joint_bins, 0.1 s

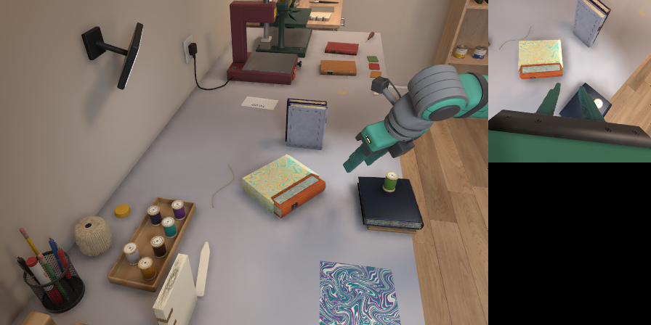R joints 53 74 -86 126 -129 95 73, 635 17 141, 49 -6 -87, -11 -99 0, 46. Camera 214 560 658, 68 -38 -62, -51 -86 -4

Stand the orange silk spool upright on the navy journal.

116 129 130 123 129 131 134 92
